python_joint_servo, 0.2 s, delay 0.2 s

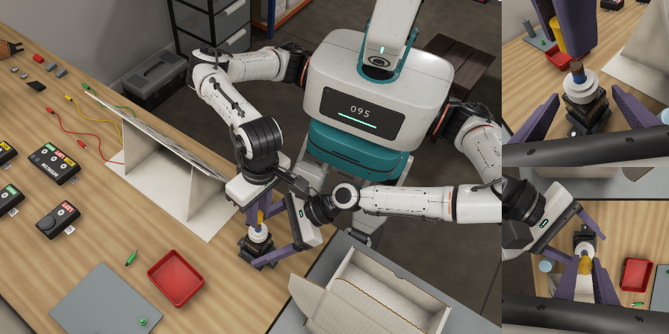R joints 116 18 -91 72 112 -104 -19, 498 -91 195, 0 0 -100, 96 -27 0, 23. L joints 114 20 -118 112 -132 29 -106, 502 -97 68, 48 -62 -62, -79 -62 0, 96. Torso joints 215. Base. Camera 857 96 919, -52 -30 -80, -49 87 0
right.servo_j([2.024, 0.321, -1.584, 1.248, 1.946, -1.821, -0.324])
right.gripper.move(0.023)
left.servo_j([1.994, 0.354, -2.067, 1.963, -2.298, 0.503, -1.855])
left.gripper.move(0.096)
torso.move(0.215)
base.move(0.000, 0.000, 0.000)

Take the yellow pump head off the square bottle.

right.servo_j([2.024, 0.321, -1.585, 1.251, 1.946, -1.820, -0.323])
right.gripper.move(0.000)
left.servo_j([2.090, 0.420, -2.103, 2.064, -2.245, 0.496, -1.850])
